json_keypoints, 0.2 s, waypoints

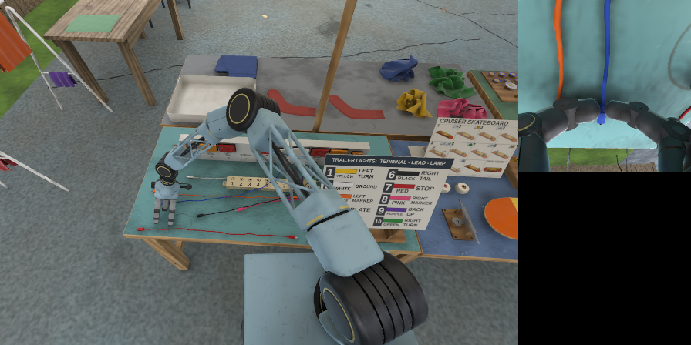R 541 628 860, -13 33 -94, -99 -10 10, 4, tips 0 -17 158, 30 108 170, 0 10 161, -30 94 176. Base. Head -2 57. Camera 10 201 1909, 55 -1 -83, -3 -100 0
{"arm": {"points": [556.1, 588.6, 972.2, 553.0, 629.0, 858.6, 528.9, 626.5, 861.0], "thumb": [0.0, -17.4, 158.4], "index": [30.3, 107.5, 169.5], "middle": [0.0, 10.2, 161.1], "ring": [-30.3, 93.9, 176.1]}, "base": [0.0, 0.0, 0.000], "head": [-0.027, 0.988]}

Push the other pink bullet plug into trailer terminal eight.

{"arm": {"points": [549.0, 587.5, 964.6, 553.5, 629.7, 851.6, 527.2, 627.0, 852.6], "thumb": [0.0, -18.2, 158.3], "index": [30.3, 102.4, 172.4], "middle": [0.0, 11.1, 160.9], "ring": [-30.3, 94.0, 176.0]}, "head": [-0.029, 0.987]}
